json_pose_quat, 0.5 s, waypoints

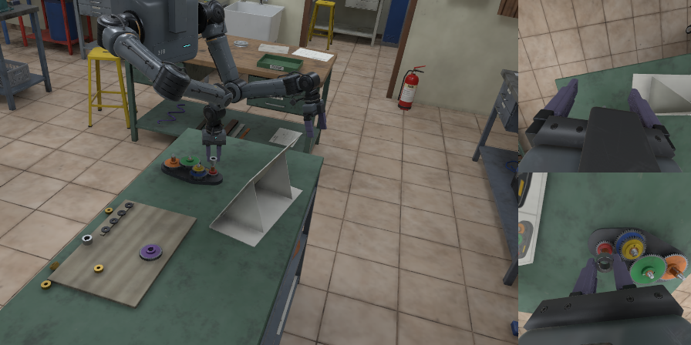R 325 -21 109, 0 0 -100, -68 -73 0, 31. L 609 310 226, 34 0 -94, 0 -100 0, 94. Base. Camera 1355 -1163 1031, -48 69 -54, 79 61 8
{"right": {"position": [0.325, -0.021, 0.109], "rotation": [0.001, -0.931, 0.365, -0.001], "gripper": 0.031}, "left": {"position": [0.609, 0.310, 0.226], "rotation": [0.001, -0.985, -0.001, -0.173], "gripper": 0.094}, "base": [0.000, 0.000, 0.000]}

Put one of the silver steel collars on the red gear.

{"right": {"position": [0.325, -0.021, 0.097], "rotation": [-0.002, -0.931, 0.365, -0.001], "gripper": 0.000}}
